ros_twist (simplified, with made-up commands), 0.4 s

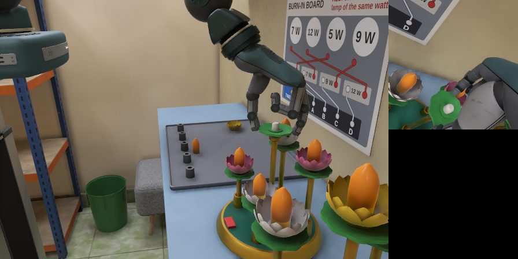R 572 -288 1013, 0 0 -100, 86 -51 0, 35, tips 16 12 125, 15 80 125, 6 44 66. Base. Camera 371 -736 1193, 12 92 -36, 99 -15 -3

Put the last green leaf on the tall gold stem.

twist: {linear: {x: 0.000, y: 0.000, z: -0.012}, angular: {x: 0.00, y: 0.00, z: 0.00}}
gripper: {position: 0.020}
thumb: {thumb_x: 0.000, thumb_y: 0.000, thumb_z: 0.000}
index: {index_x: 0.000, index_y: 0.000, index_z: 0.000}
middle: {middle_x: 0.000, middle_y: 0.000, middle_z: 0.000}
cmd_vel: {linear: {x: 0.000, y: 0.000}, angular: {z: 0.000}}
